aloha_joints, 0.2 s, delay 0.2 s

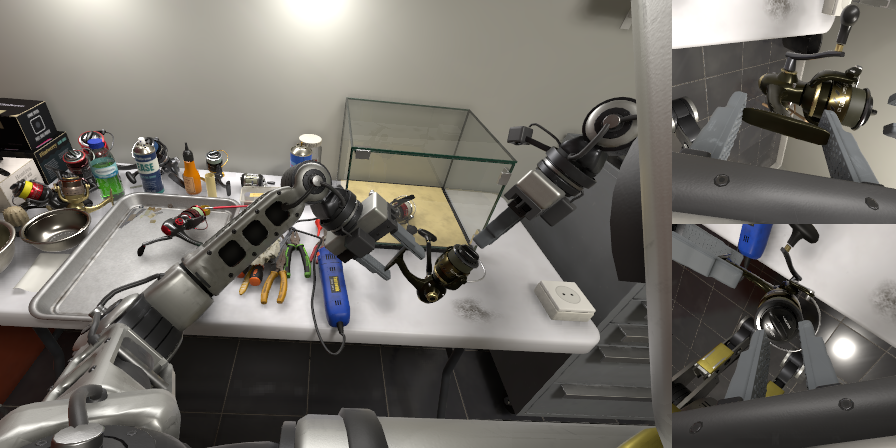R joints 136 37 -140 105 -37 49 172, 443 -126 263, 4 43 -90, 66 -69 -29, 26. L joints 48 25 -43 94 -90 77 -138, 453 -7 190, -8 -79 -61, -7 -60 79, 63. Torso joints 378. Camera 36 144 579, 79 -7 -61, -1 -100 10
[0.840, 0.438, -0.758, 1.633, -1.565, 1.340, -2.410, 0.57, 2.368, 0.653, -2.444, 1.831, -0.648, 0.849, 3.009, 0.24, 0.378]

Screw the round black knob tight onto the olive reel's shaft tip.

[0.821, 0.506, -0.744, 1.724, -1.603, 1.316, -2.292, 0.48, 2.547, 0.861, -2.454, 1.859, -0.675, 1.090, 2.981, 0.24, 0.378]
